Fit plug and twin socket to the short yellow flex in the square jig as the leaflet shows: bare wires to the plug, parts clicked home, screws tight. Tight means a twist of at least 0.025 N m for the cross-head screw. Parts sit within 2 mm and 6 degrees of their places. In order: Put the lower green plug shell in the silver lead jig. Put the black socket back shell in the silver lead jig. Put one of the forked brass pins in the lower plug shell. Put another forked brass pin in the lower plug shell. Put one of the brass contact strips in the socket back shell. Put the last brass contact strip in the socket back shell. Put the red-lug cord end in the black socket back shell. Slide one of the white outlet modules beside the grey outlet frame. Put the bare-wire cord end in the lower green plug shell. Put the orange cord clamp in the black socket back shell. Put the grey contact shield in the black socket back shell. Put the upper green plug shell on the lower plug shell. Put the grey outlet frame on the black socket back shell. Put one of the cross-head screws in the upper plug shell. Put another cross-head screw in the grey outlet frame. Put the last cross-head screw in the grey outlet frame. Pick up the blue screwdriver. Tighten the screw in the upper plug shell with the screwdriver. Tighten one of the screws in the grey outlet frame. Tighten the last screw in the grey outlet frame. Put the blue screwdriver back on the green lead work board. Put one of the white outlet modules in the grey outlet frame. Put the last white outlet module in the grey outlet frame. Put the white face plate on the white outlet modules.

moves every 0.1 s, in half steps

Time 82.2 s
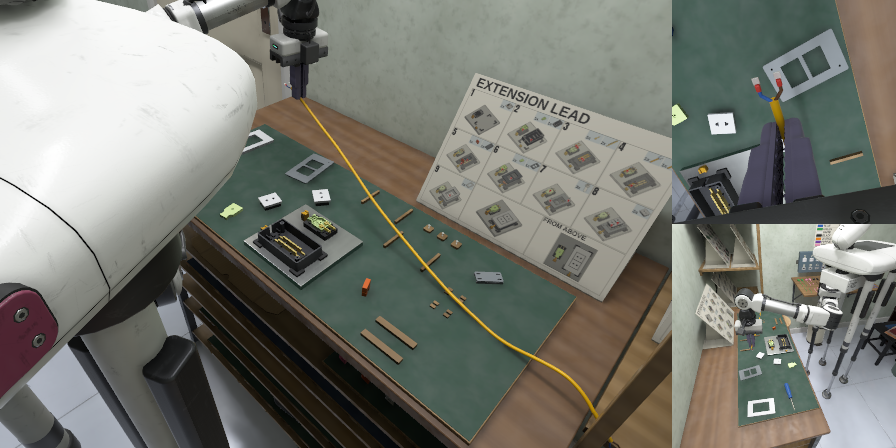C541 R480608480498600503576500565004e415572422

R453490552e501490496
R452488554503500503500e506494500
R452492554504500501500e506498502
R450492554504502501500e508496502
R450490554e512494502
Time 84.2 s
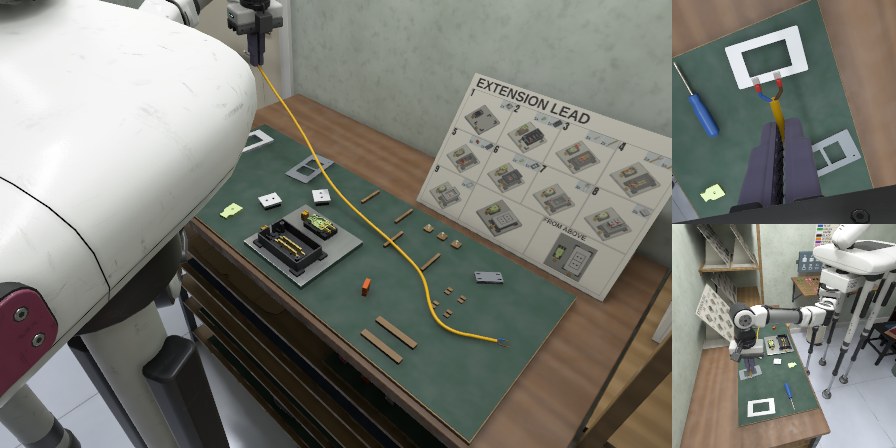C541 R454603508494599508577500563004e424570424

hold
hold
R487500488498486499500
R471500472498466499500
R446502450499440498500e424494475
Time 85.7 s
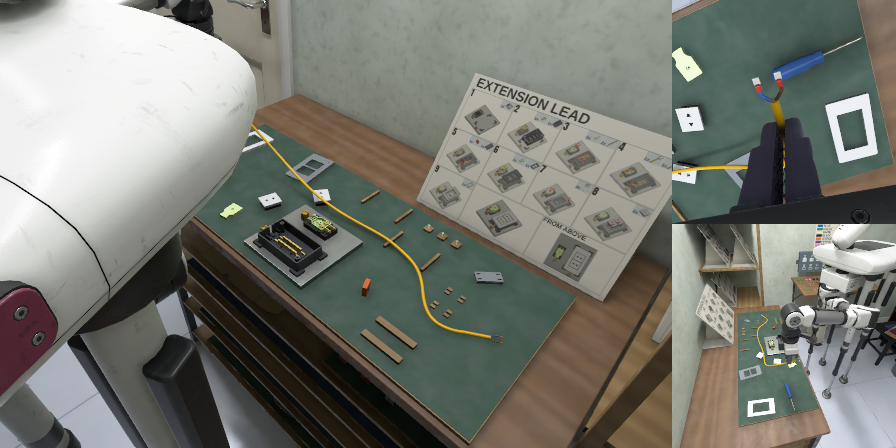C541 R433609473501600502431499572004e381570400

R540534445516404490500e465494456
R550538446517402493500e478484464
R554540445518402495500e491474474
R552538445517404499500e499492496
R548538446516406501500e509500511
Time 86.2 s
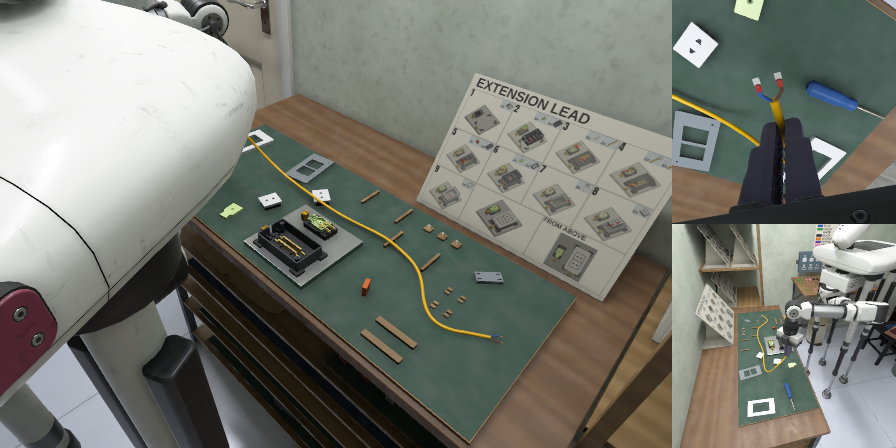C541 R446619458498598518400499495004e376566392

R539534453516414503500e515512526
R534528458513426504500e522504530
R534530450510450503500
R540536439506470502500
R546542426503478503500
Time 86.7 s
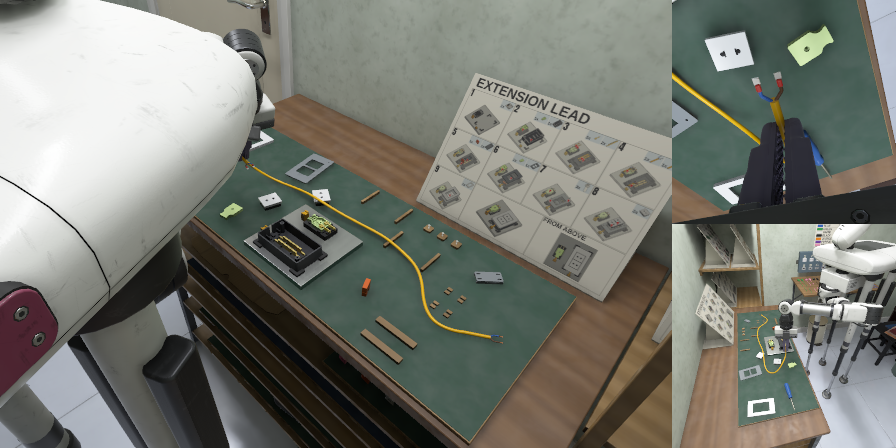C541 R456628445485596523418500443004e381567398

R550548419503476503500
R549550415503476503500e543490536
R543548419504478501500e545494537
R534546437504484501500e541500536
R523546459502488501500e532510531
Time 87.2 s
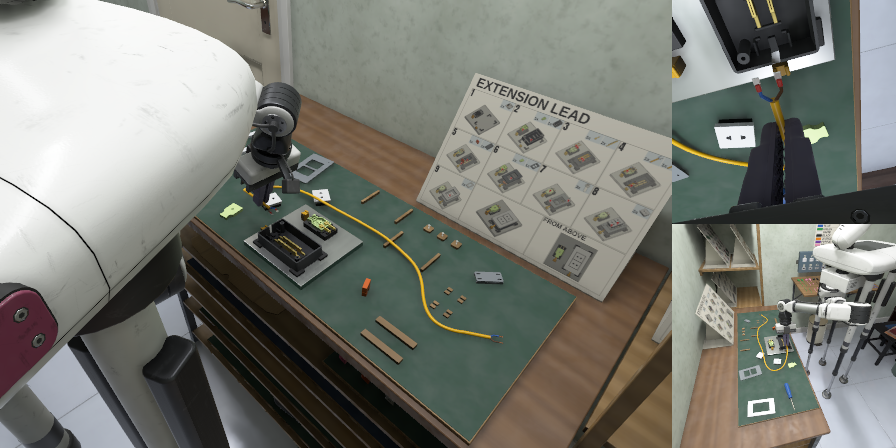C541 R467640425478595522430501429004e392566407

R510542480e521514521
R504532493
R501518498
hold
hold
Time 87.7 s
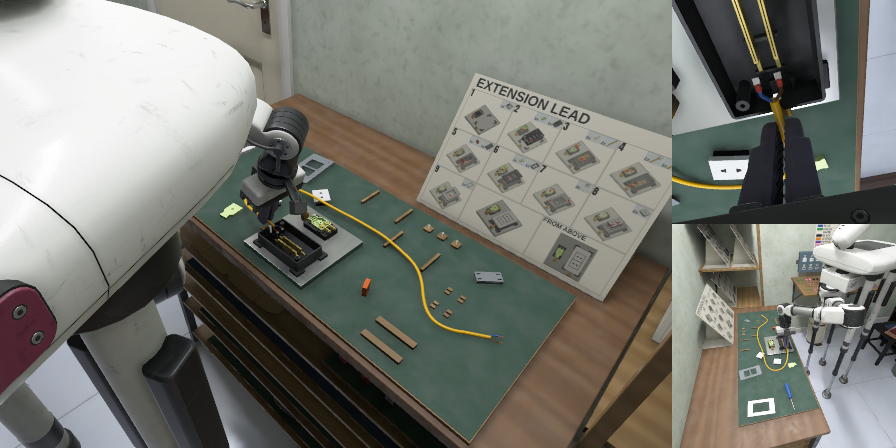C541 R469647422478595521432500427004e395568410

hold
R499504502
R498510501498500499500
R498514499
R500512500
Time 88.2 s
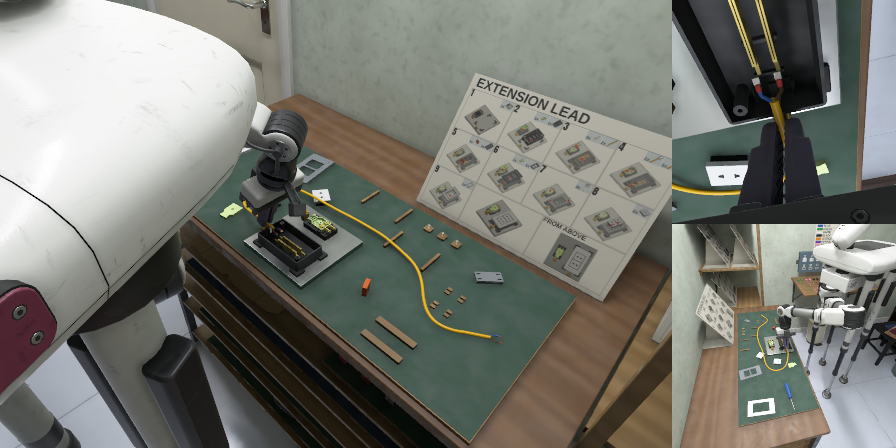C541 R468649422478595520432500427004e394569411

R502508501
hold
hold
hold
R498504499
R498508499
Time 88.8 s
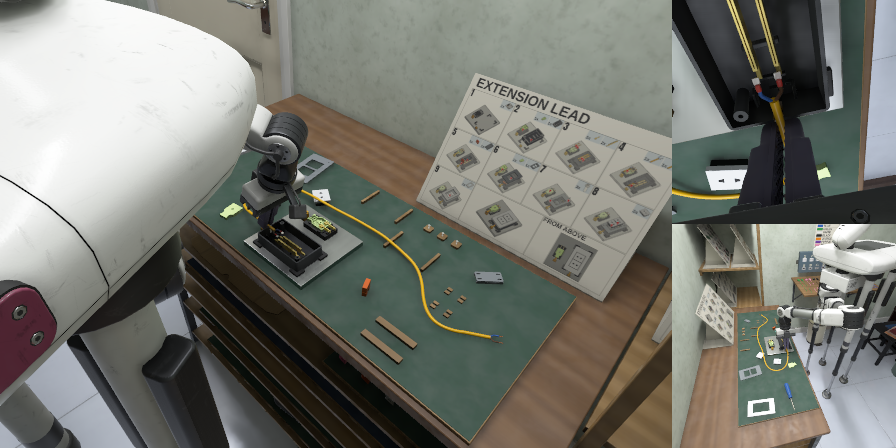C541 R468650422478595520432500427004e394570411

R500510500
R502510501
hold
hold
hold
R500508500
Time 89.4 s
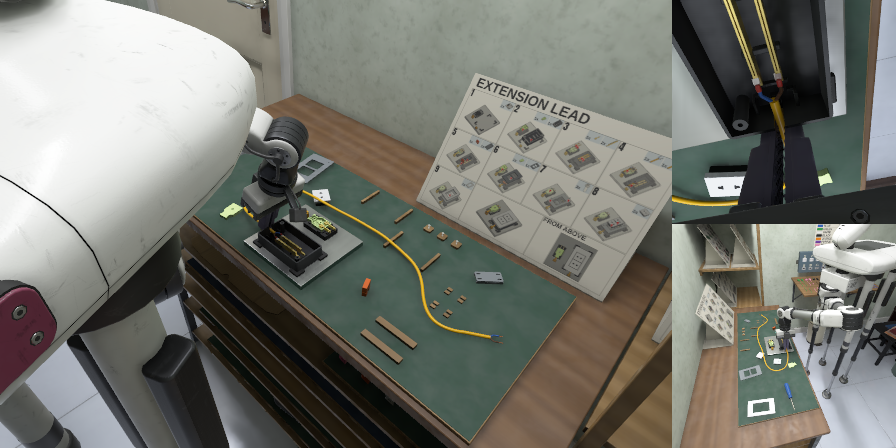C541 R468652422478595520432500427004e395571412

R500516500
R500520500
R500522500
hold
hold
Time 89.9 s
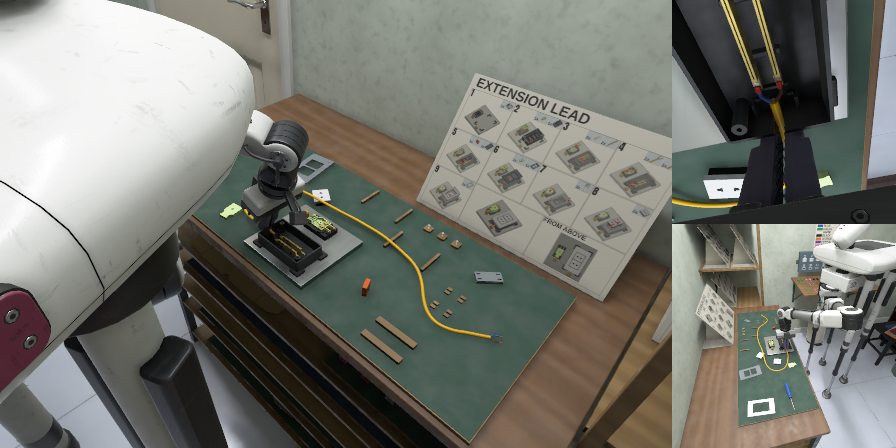C541 R468653422477595522432501427004e395572412

R500516500
R500510500
R500502500
R500498500
R500496500
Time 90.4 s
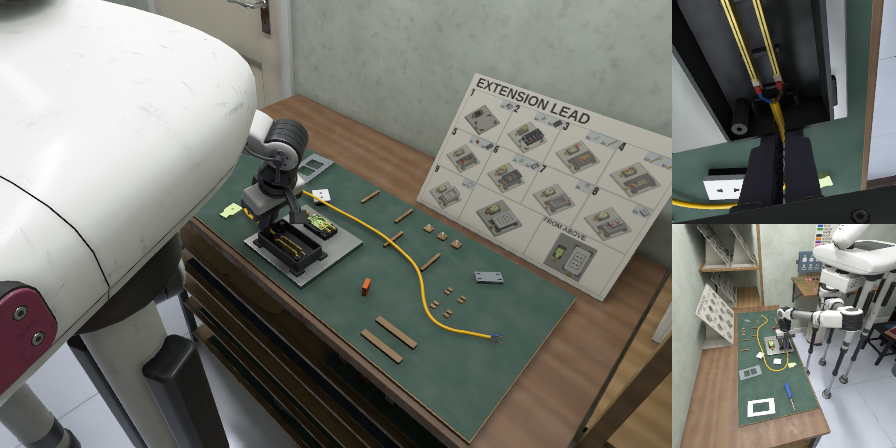C541 R468653422478595520432500427004e395572412

hold
hold
hold
R500498500505502506500e515486505
R500498500507502511500
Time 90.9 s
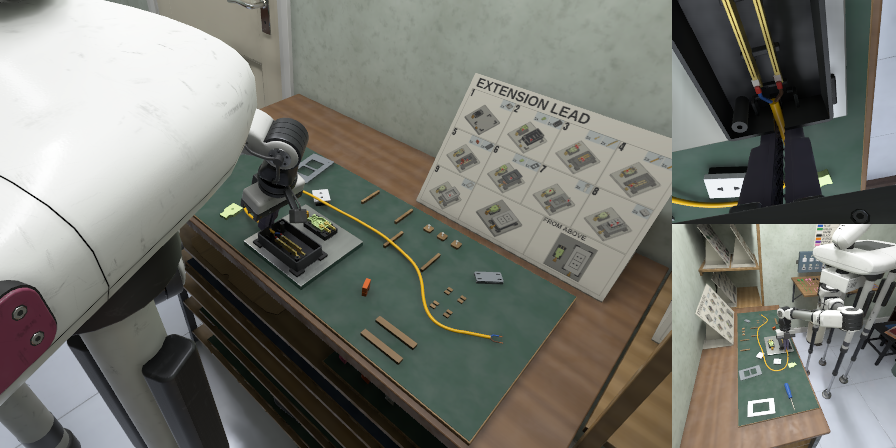C541 R468652422477595521432500427004e395571412

R500506500
R499514502
R502518501
R502524501
hold
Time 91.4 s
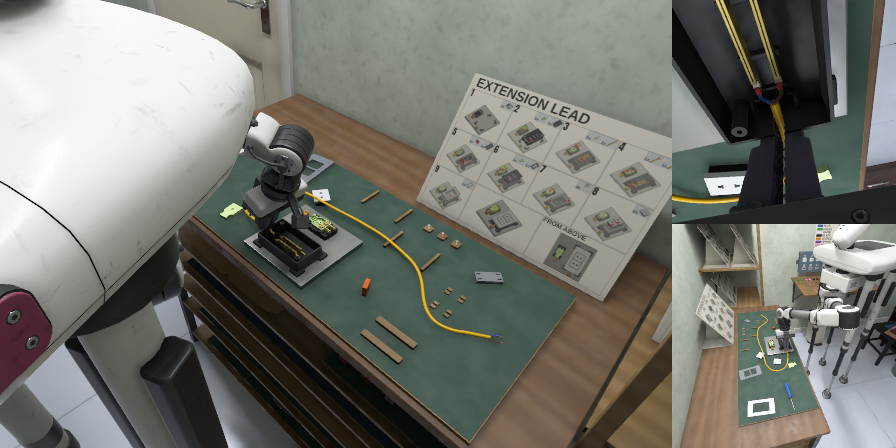C541 R468653422473593524431499427004e398570414

R500524500
hold
hold
R500516500
R500508500
R500502500
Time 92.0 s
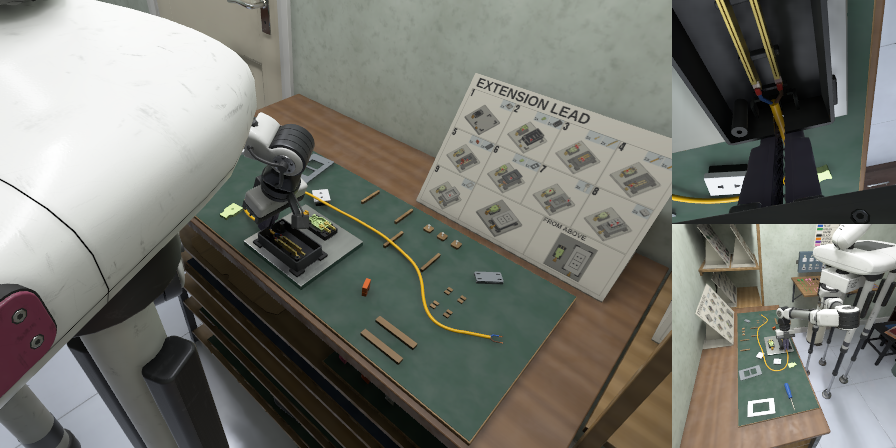C541 R468653422473593524431499427004e398571414

R502496501
R502494501
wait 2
R500500500
hold
R500504500
